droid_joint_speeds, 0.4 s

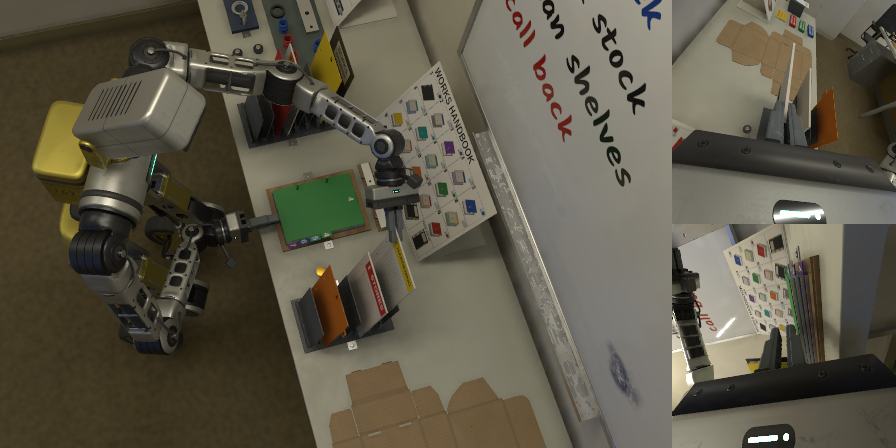R joints 21 23 -93 98 -76 -64 16, 356 39 51, 91 42 -2, -2 -1 -100, 9. L joints 78 11 -63 46 108 -57 -39, 649 -42 286, 25 -82 -52, -89 -41 20, 4. Torso joints 398. Base. Camera 501 -643 1916, 1 35 -94, 99 15 6

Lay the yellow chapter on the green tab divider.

[0.09, -0.04, -0.14, -0.16, -0.63, -0.27, 0.56, 0.86, -0.16, 0.75, 0.10, 0.85, 0.06, -0.12, 0.22, 1.00, -0.001, 0.000, 0.000, 0.000]
